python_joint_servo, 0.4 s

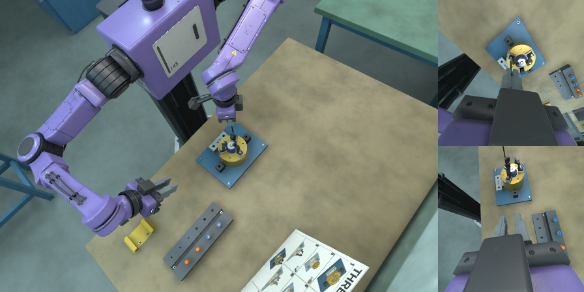R joints 139 104 47 111 -20 -108 -42, 384 -354 192, 0 71 -71, 100 0 0, 20. L joints 121 4 72 96 -34 -88 150, 388 -83 198, 0 0 -100, 65 -76 0, 3. Torso joints 788. Base. Camera 715 -342 898, -38 22 -90, 74 66 -15
right.servo_j([2.423, 1.820, 0.827, 1.939, -0.342, -1.880, -0.736])
right.gripper.move(0.020)
left.servo_j([2.115, 0.062, 1.262, 1.678, -0.590, -1.531, 2.612])
left.gripper.move(0.003)
torso.move(0.788)
base.move(0.000, 0.000, 0.000)

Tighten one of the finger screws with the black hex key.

right.servo_j([2.423, 1.820, 0.824, 1.939, -0.345, -1.877, -0.739])
left.servo_j([2.102, 0.062, 1.257, 1.684, -0.610, -1.516, 2.626])
left.gripper.move(0.000)
torso.move(0.790)
